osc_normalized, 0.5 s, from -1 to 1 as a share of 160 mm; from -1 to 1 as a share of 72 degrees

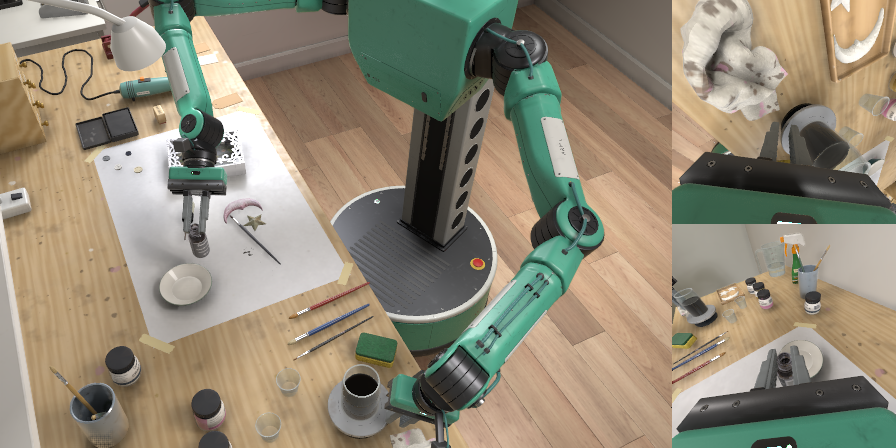R 728 -60 937, 67 57 -48, 65 -76 0, 19. L 743 478 860, 12 -34 -93, 51 -78 36, 16. Camera 1183 724 1915, -50 -44 -75, -66 75 0

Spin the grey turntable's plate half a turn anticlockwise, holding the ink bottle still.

[0.000, 0.000, 0.000, 0.000, 0.000, 0.000, 0.69, 0.007, -0.015, -0.004, -0.001, 0.002, 0.001, 0.83]
